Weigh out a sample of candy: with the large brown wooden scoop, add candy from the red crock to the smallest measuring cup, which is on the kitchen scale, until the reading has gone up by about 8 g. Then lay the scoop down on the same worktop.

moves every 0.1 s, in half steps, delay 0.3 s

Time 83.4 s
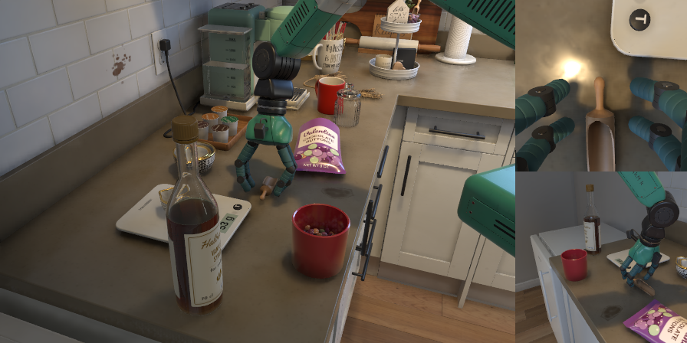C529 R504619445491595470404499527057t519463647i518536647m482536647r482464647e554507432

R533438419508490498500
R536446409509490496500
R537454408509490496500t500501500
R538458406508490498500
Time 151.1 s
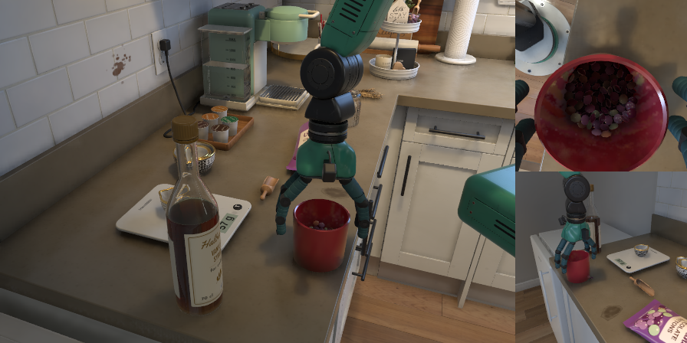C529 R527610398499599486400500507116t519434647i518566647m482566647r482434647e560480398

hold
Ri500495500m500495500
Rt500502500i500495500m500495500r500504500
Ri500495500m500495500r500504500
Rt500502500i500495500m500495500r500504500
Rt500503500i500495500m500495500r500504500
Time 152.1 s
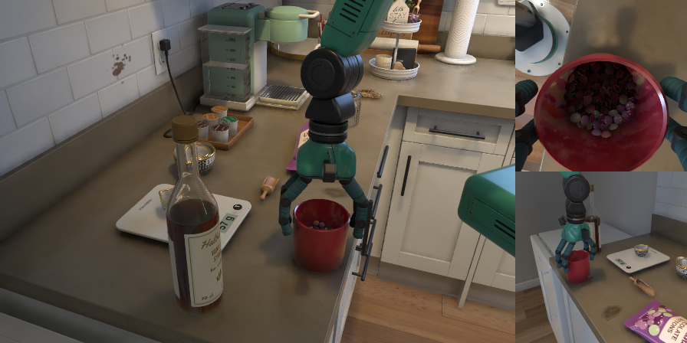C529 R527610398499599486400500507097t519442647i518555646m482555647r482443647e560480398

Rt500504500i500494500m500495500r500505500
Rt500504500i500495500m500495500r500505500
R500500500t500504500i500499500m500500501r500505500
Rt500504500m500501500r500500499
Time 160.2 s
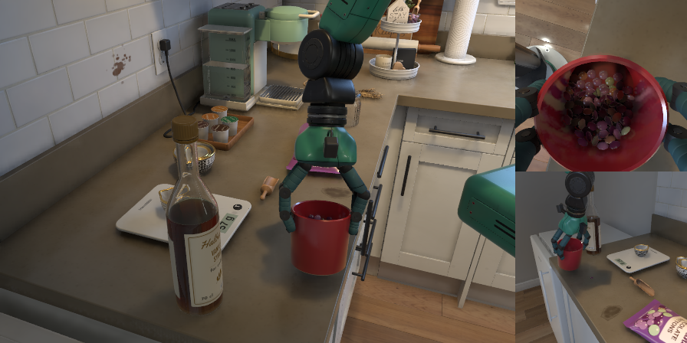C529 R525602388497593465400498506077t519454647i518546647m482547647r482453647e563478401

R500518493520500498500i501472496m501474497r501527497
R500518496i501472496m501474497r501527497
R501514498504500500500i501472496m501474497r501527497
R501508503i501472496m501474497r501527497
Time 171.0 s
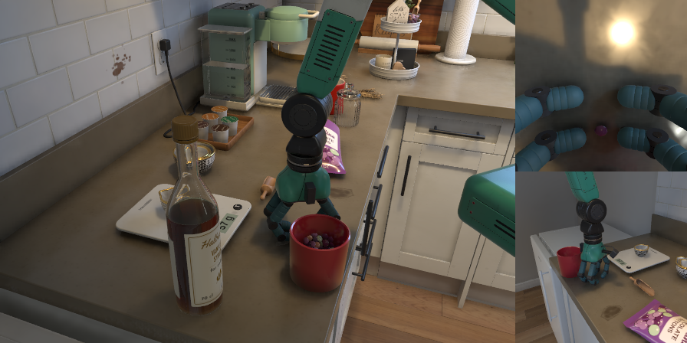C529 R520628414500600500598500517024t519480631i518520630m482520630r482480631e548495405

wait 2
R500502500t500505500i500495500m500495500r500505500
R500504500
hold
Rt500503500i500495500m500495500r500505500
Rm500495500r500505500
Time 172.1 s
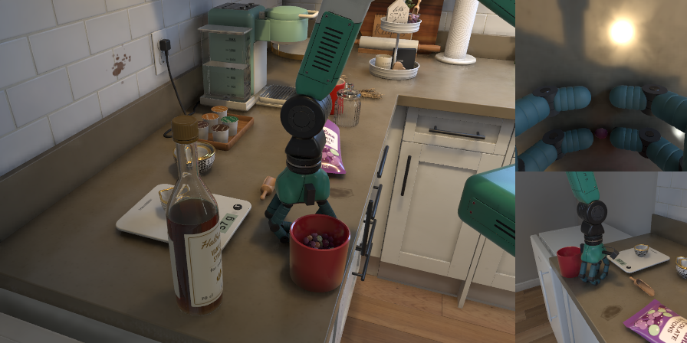C529 R520628414500600500598500518013t519486630i518514630m482514630r482486630e548496405

Rt500504500i500495500m500495500r500505500
Rt500504500i500495500m500495500r500505500
Rt500504500i500495500m500495500r500505500
Rt500504500i500495500m500494499r500501499
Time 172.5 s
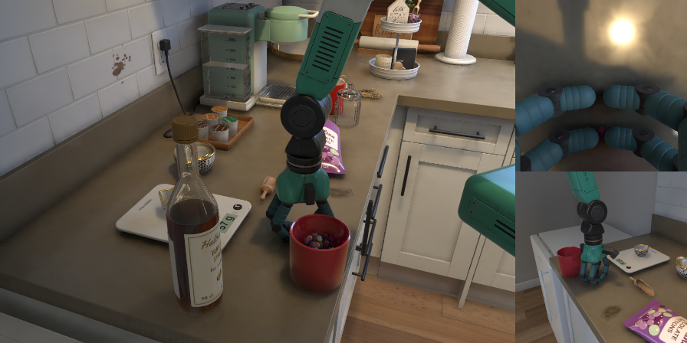C529 R520628414500600500598500518004t519489631i518509631m482510631r482490631e548496405

Rt500505500i500494500m500499499
hold
Rt500505499
Rt500506498
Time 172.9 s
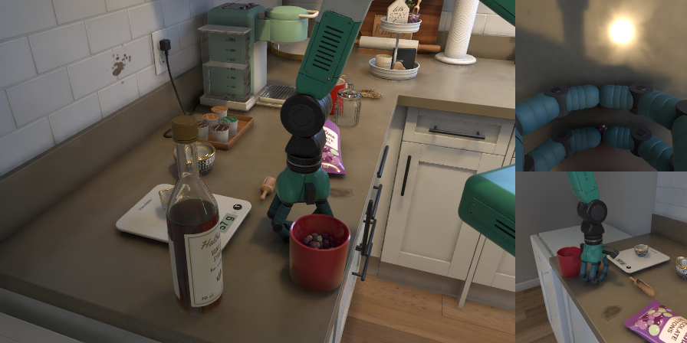C529 R520628414501600499598500518000t519493631i518505631m482508632r482492631e548496405

hold
Rt500502498i500496498m500498499
Rt500504496i500493495m500495497r500504498
Ri500492495m500494497r500505498
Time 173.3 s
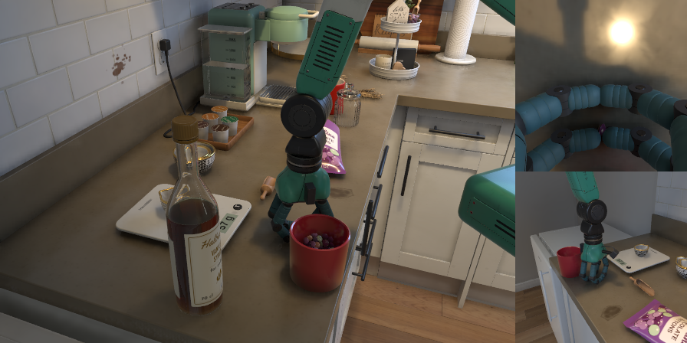C529 R520628414500600500598500518000t519494632i518505632m482508631r482492630e548495405

R498504499r500505498
R498498499
R498492499
R500486500i500492496
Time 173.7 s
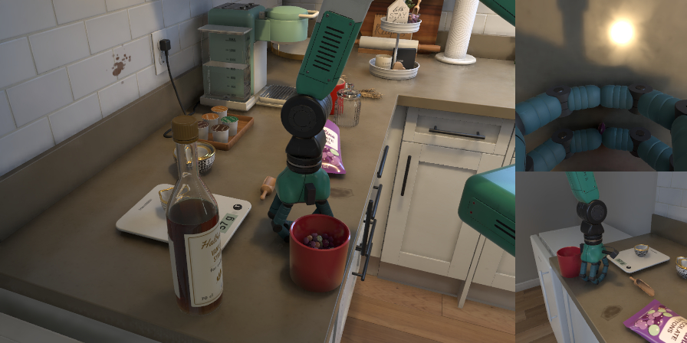C529 R520628414500600500598500518000t519494631i518505631m482506630r482493629e548496405

R500482500
R500480500
R499482502
Ri500493496
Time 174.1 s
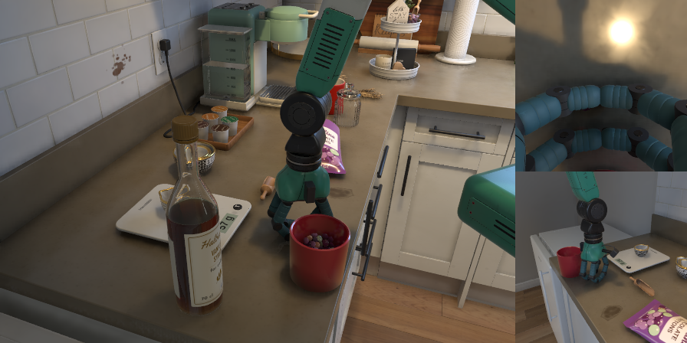C529 R520627414501600500598499518000t519494631i518505631m482506630r482494629e549494405

R500498500
Rt500503498i500496497m500498499r500501499
Rm500499499
Rt500502498i500497497r500500499
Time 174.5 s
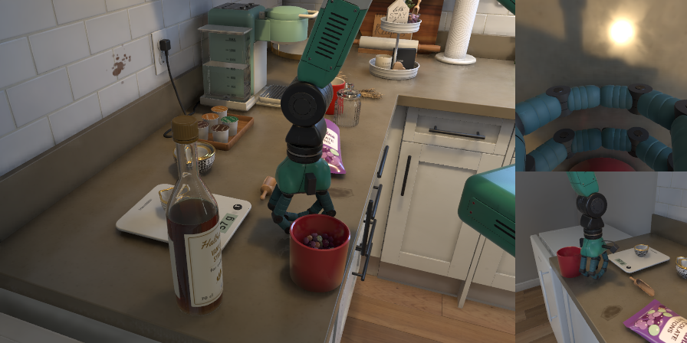C529 R520623414500600500598500518000t519494631i518505631m482506630r482494629e550492404

Rt500497499i500502499m500503500r500497500
Rt500489501i500511500m500510501r500490501
Rt500485501i500516500m500514501r500487501
Rr500489501
hold
Rt500498499i500503500m500503500
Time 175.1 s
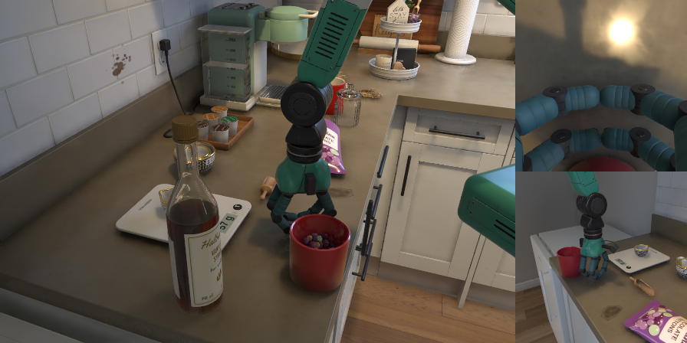C529 R520623414501600500598500518002t519490631i518508630m482509630r482490630e550492404

hold
Rt500501499i500499500
hold
hold
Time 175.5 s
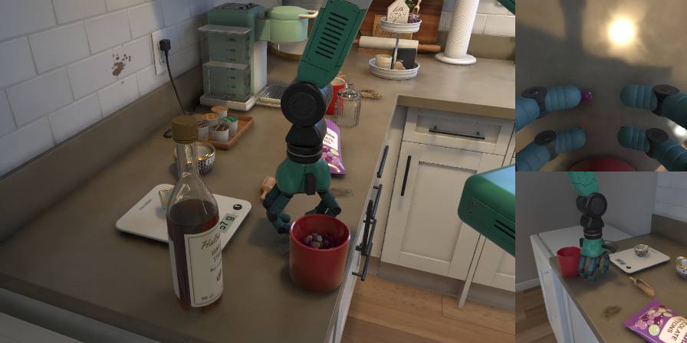C529 R520623414501600500598500518027t519478630i518521631m482521631r482479631e550492404

hold
R494504491
R487508483501502503500
R486512481
R491516487
R494518494
R498516499
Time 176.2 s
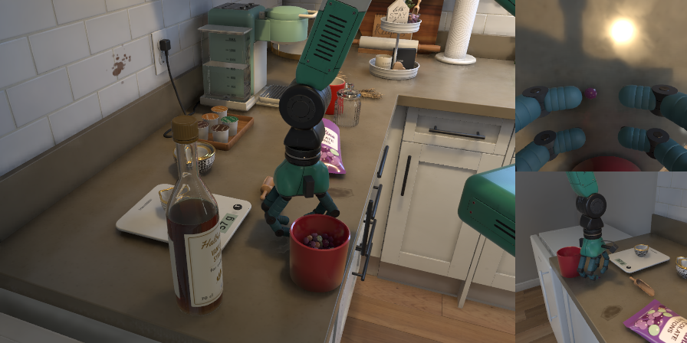C529 R519624412500600500599500517026t519479630i518521631m482521631r482479631e549493403

hold
hold
R500500500
hold
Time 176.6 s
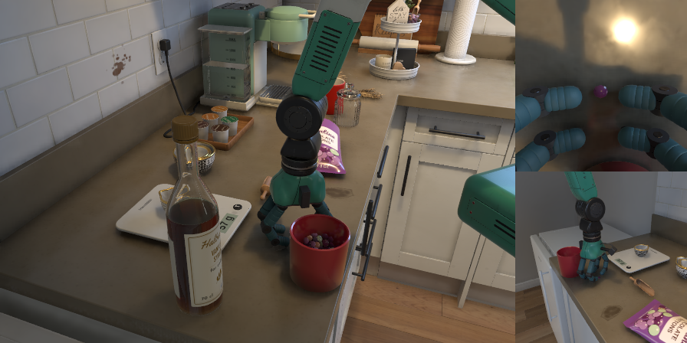C529 R517627410499600500599501517026t519479630i518521631m482521631r482479631e547495402

Rt500506500i500494500m500494500r500506500
Rt500501500i500498499m500498499r500502499
R498502499m500498499
Rt500503500i500495500m500495500r500505500
Ri500496501m500496501r500504501
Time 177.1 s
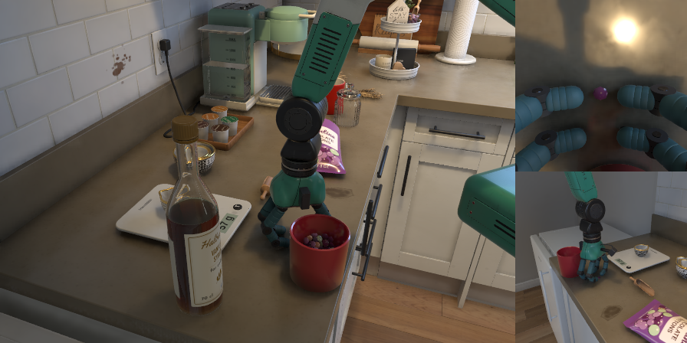C529 R517628410499600500599501517021t519482630i518518631m482519631r482481631e547496402

Ri500496501m500496501r500504501
Rt500504500i500495500m500495500r500505500
hold
Rt500503500
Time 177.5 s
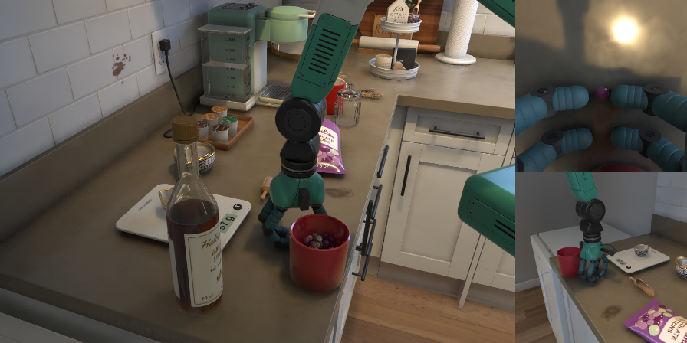C529 R517628410499600500599501517014t519485630i518515631m482514631r482485631e547496402

Rt499500500i500498499m500498499r500502499
Ri500498499m500498499
Ri500499500m500499500r500501500
Rt500501500i500499500m500499500r500501500
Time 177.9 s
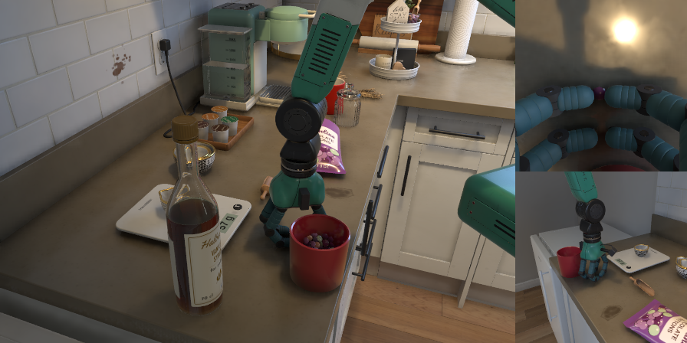C529 R517628410499600500599501517007t519488631i518511631m482510631r482489630e547496402

Ri500499500m500499500r500501500
Rt500502500i500501500m500501500r500499500
hold
hold
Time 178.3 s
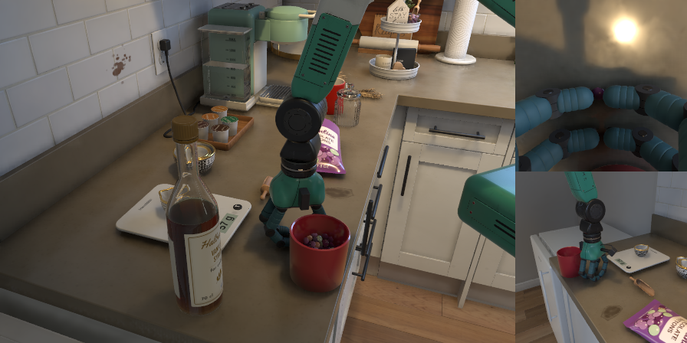C529 R517628410499600500599501517006t518488631i518510630m482509630r482490630e547496402

Rt501501500
hold
Rt500501500
hold
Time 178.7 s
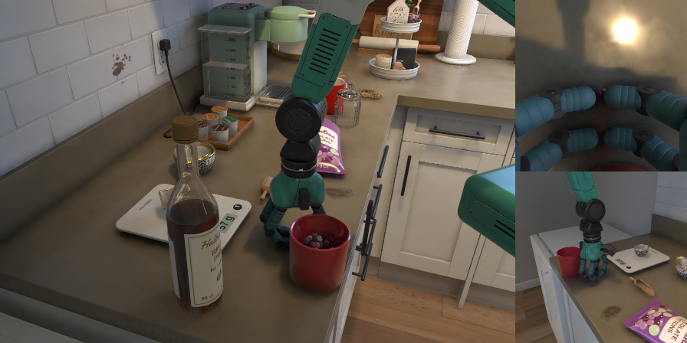C529 R517628410499600500599501517006t518489631i518511630m482510630r482489630e547496402

hold
hold
hold
hold
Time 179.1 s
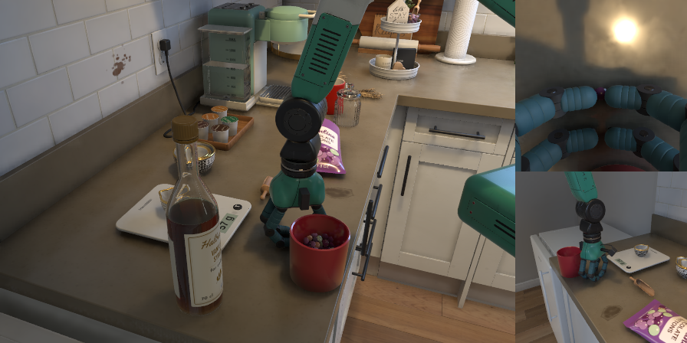C529 R517628410499600500599501517005t518490631i518511630m482510630r482489630e547496402

hold
Ri500499500
hold
hold
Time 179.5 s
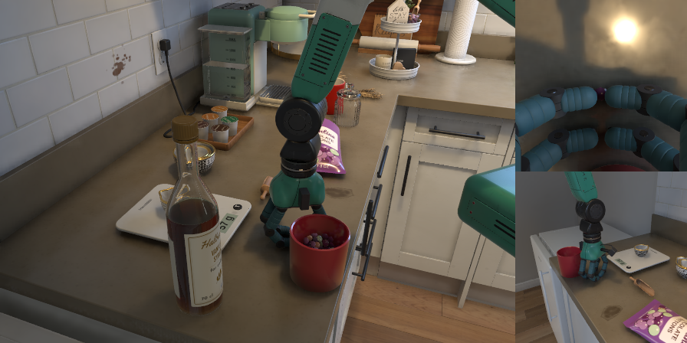C529 R517628410499600500599501517005t518490631i518511631m482510630r482489630e547496402

hold
Rt501500500
hold
hold
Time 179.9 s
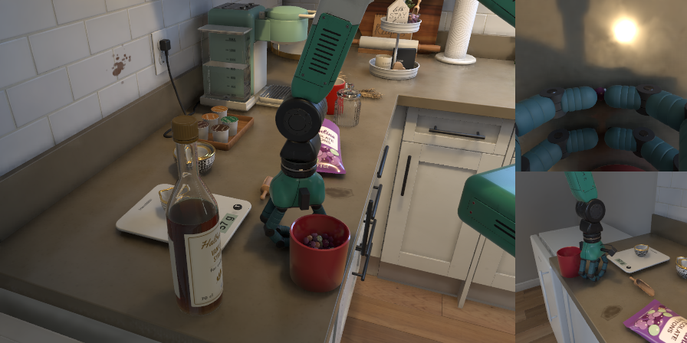C529 R517628410499600500599501517005t518490631i518510631m482510630r482489630e547496402

hold
hold
Rt499500500
hold
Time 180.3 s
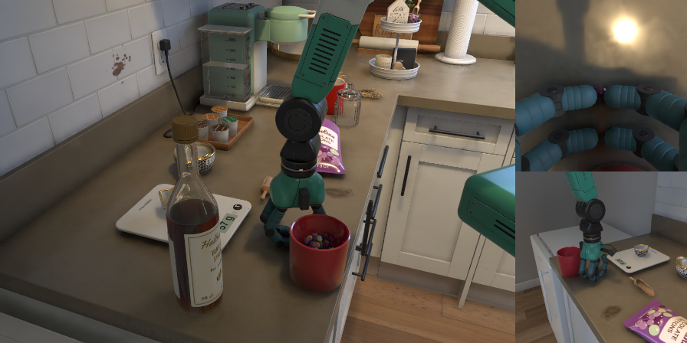C529 R517628410499600500599501517005t519490631i518510631m482510630r482489630e547496402

hold
hold
hold
R500496500
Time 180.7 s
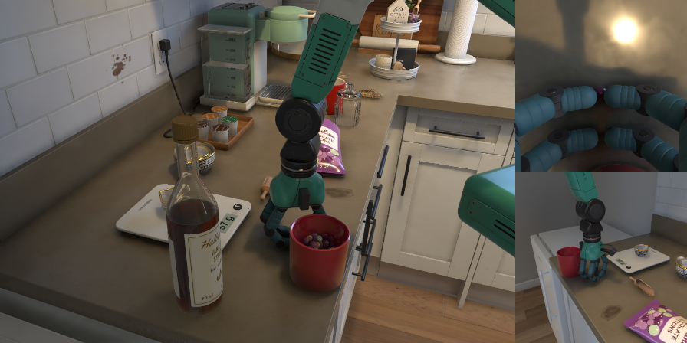C529 R517628410499600500599501517005t518490631i518510631m482510630r482489630e547496402

R500492500
R500490500
R501488498
R500484500
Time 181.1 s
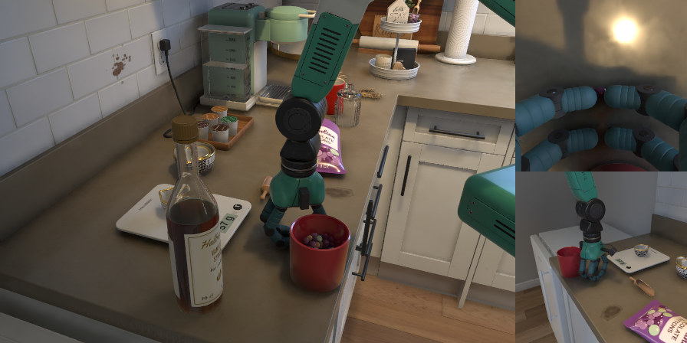C529 R517627410499600500599501517005t518490631i518510631m482510630r482489630e547496402

R500482500
hold
hold
R500500500
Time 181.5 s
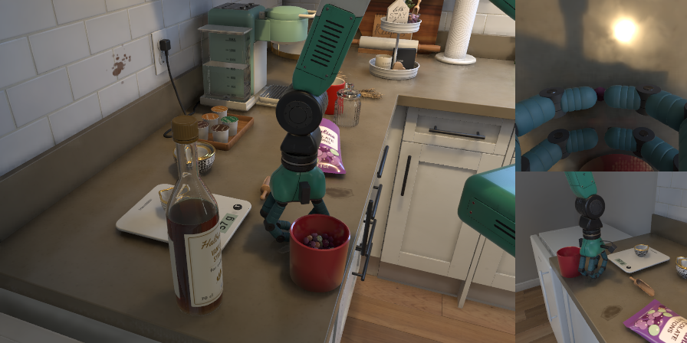C529 R517624410499600500599501517005t518490631i518510631m482510630r482489630e548494402

hold
hold
hold
hold
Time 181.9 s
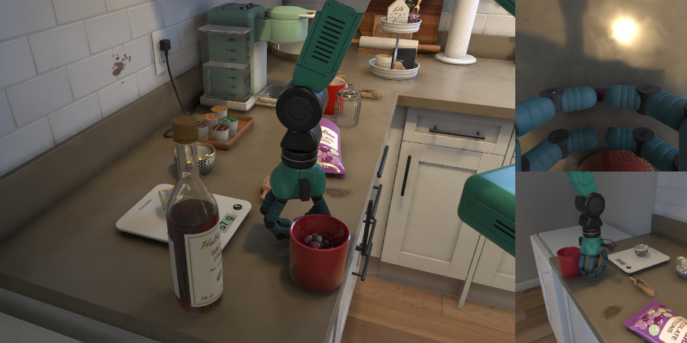C529 R517624410499600500599501517005t518490631i518510631m482510630r482489630e549493401

hold
hold
hold
hold
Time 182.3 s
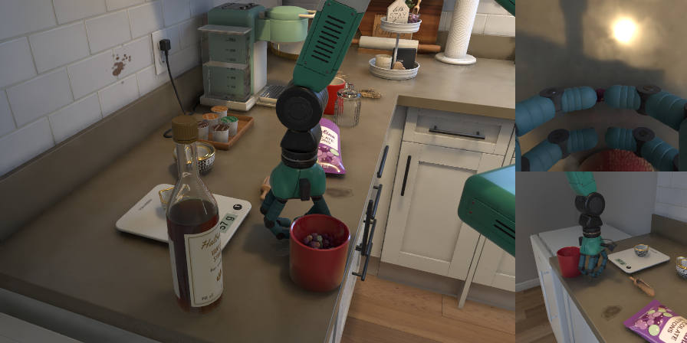C529 R517624410499600500599501517005t518490631i518510631m482510630r482489630e549493401

hold
hold
hold
hold
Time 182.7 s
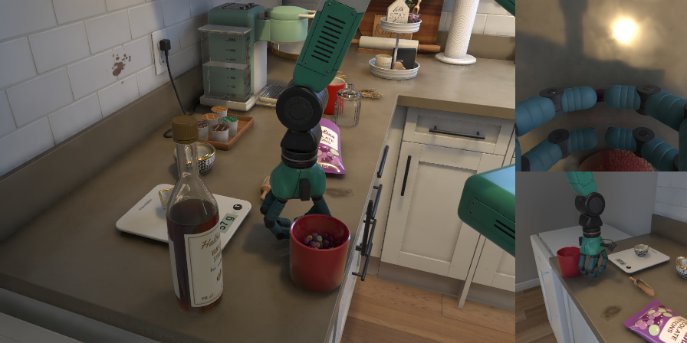C529 R517624410499600500599501517005t518490631i518510631m482510630r482489630e549493401

hold
hold
hold
hold
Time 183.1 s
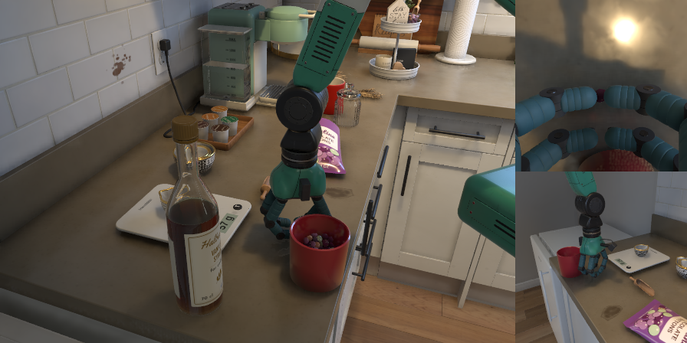C529 R517624410499600500599501517005t518490631i518510631m482510630r482489630e549493401

hold
hold
hold
hold
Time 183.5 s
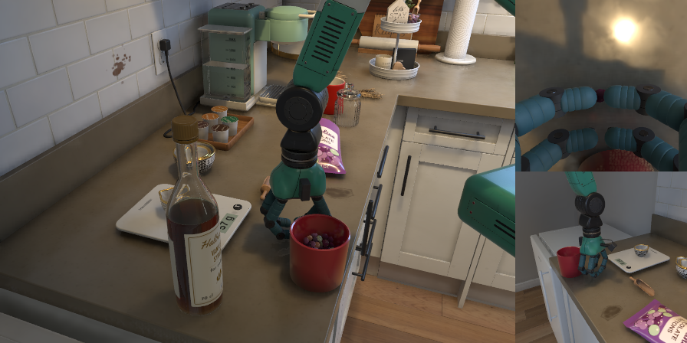C529 R517624410499600500599501517005t518490631i518510631m482510630r482489630e549493401

hold
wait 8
R500494500
R500484500
R500468500
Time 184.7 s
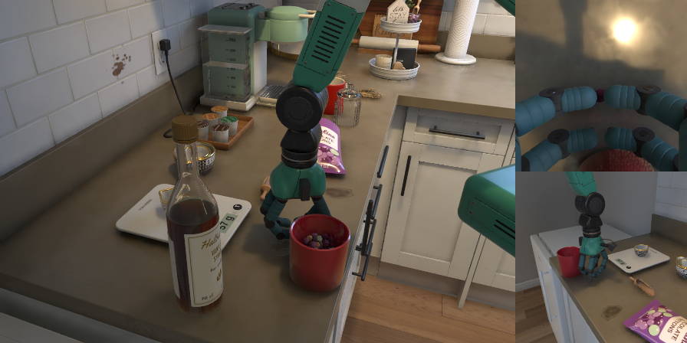C529 R517624410499600500599501517005t518490631i518510631m482510630r482489630e549493401

R500454500501500498500
R500442500
R498438499
R500438496
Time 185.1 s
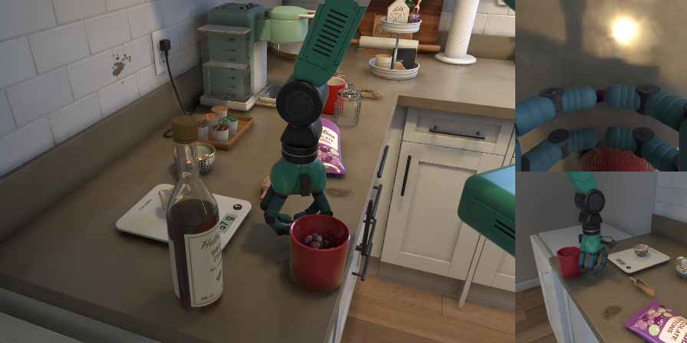C529 R517620410499600500599501517005t518490631i518510631m482510630r482489630e551490401

R504442490
R509456470
R515476450
R516490437
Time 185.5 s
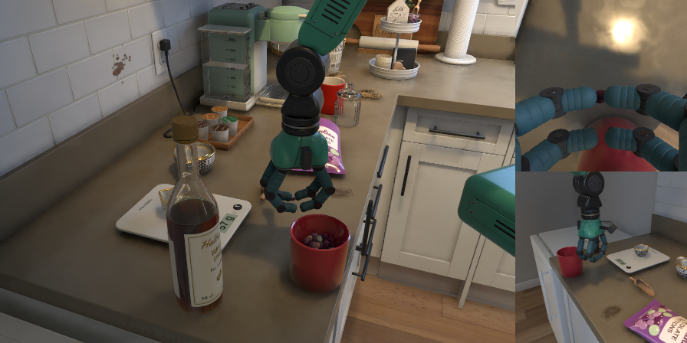C529 R517607410500600500599500517005t518490631i518510631m482510630r482489630e558482398

R517498435
R517500435
R517500435
R517500440
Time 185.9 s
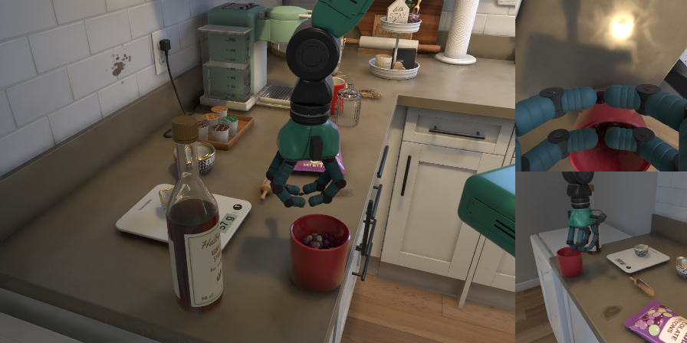C529 R520601400500600501599500517005t518490631i518510631m482510630r482489630e563476392

R516502449
R510506461
R507510471
R504512479
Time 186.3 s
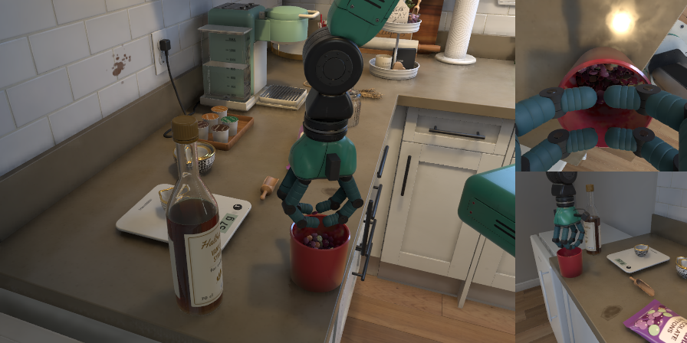C529 R524601387500600501599500517005t518490631i518510631m482510630r482489630e564474384

R502510485
R501506491
hold
R500500500
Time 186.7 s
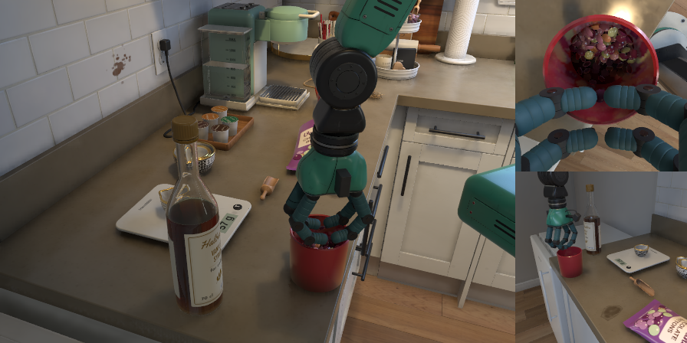C529 R526603380500600501599500517005t518490631i518510631m482510630r482489630e564475380

hold
Rt500495500i500505500m500505500r500495500
Rt500491500i500509500m500509500r500492500
hold
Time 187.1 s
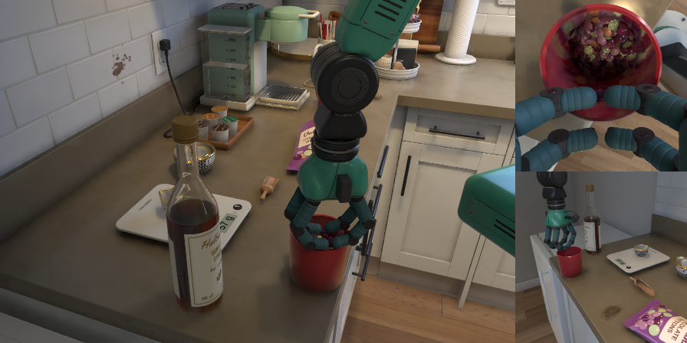C529 R526603379500600500599500517005t518490631i518510631m482510630r482489630e563475379

hold
hold
hold
hold
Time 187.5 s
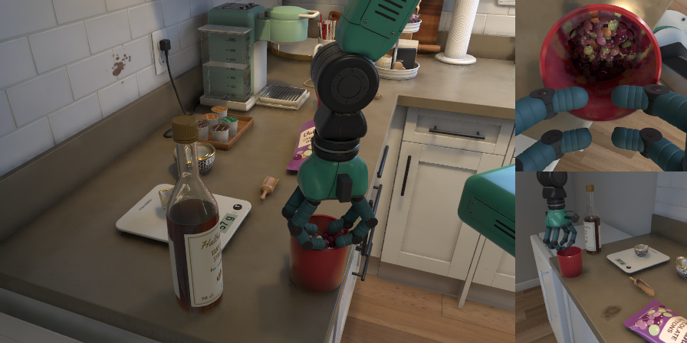C529 R526603379500600500599500517019t518482631i518517631m482517630r482483630e563475379

hold
hold
R500492504
R498482511
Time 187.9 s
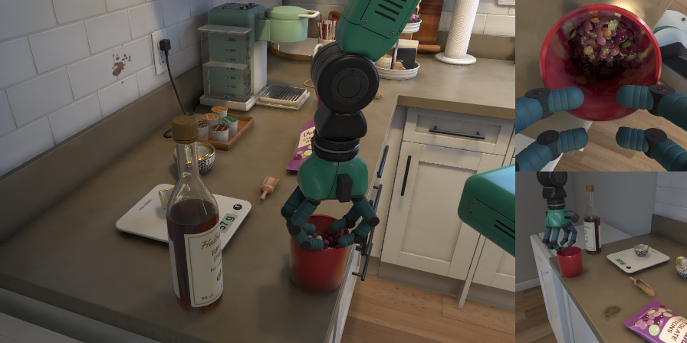C529 R526603379500600500599500517023t518481631i518519631m482519630r482481630e563475379

R497468519
R497458524
R496464521
R498476515
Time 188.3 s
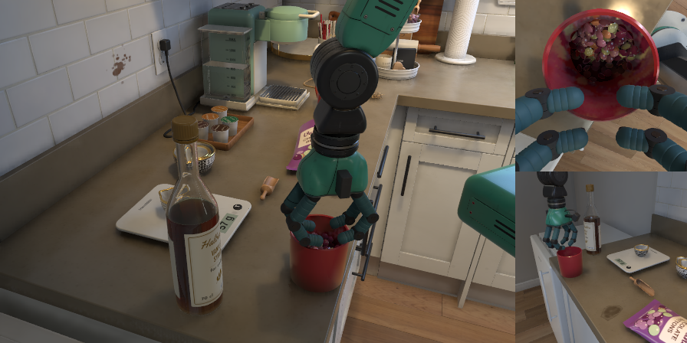C529 R526602380500600500599500517023t518481631i518519631m482519630r482481630e564474380

R498488506
hold
hold
hold
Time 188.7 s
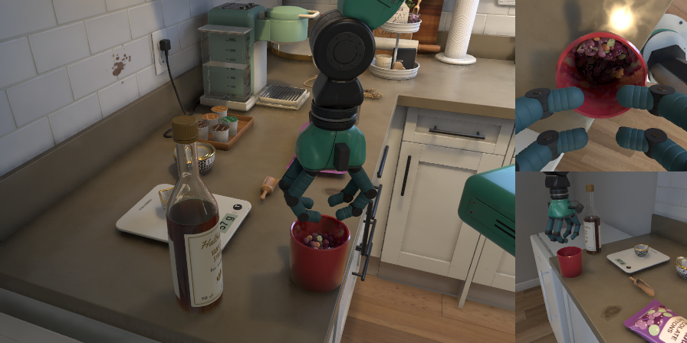C529 R525595384500600500599500517023t518481631i518519631m482519630r482481630e569470382

Rt500498502i500502502m500502502r500497502
Rt500487511i500513511m500514511r500486511
Rt500468517i500533517m500534518r500466518
Rt500456514i500543515m500543515r500457515
Rt500464506i500538506m500537506r500462506
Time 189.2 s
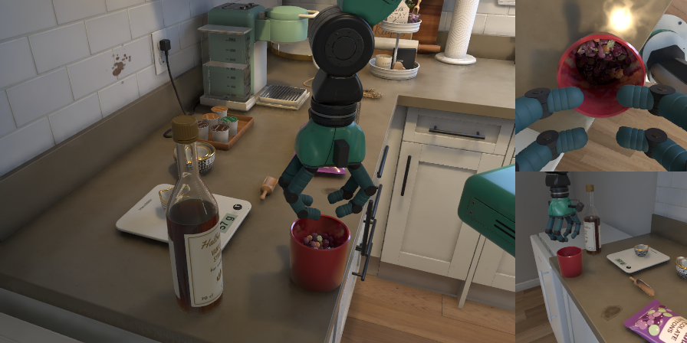C529 R525594384500600500599500517025t518479632i518520632m482520632r482480631e570470382

Rt500475499i500526499m500525499r500474499
hold
hold
Rm500502499
